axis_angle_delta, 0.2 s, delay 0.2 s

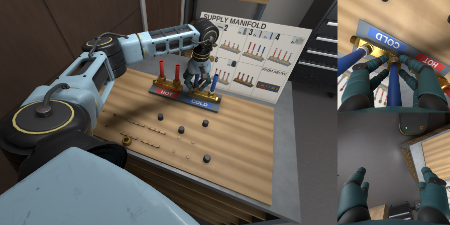R 447 -320 360, 0 0 -100, 0 100 0, 112, tips 19 -66 131, 19 66 131, -19 66 131, -19 -66 131. L 546 317 88, 0 0 -100, -74 67 0, 21, tips 18 18 131, 19 -18 131, -19 -18 131, -19 18 131. Base. Head 44 53. Camera 108 51 563, 43 42 -80, 69 -72 0

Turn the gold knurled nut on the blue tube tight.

right position: 0.0 0.0 0.0; thumb: 0.0 0.0 0.0; index: 0.0 0.0 0.0; middle: 0.0 0.0 0.0; ring: 0.0 0.0 0.0
left position: 0.0 0.0 0.0; rotation: -0.04 -0.08 -1.00 0.1; gripper: 1.1; thumb: 0.0 -0.6 0.0; index: 0.0 0.5 0.0; middle: 0.0 0.7 0.0; ring: 0.0 -0.7 0.0
base: 0.0 0.0 0.0
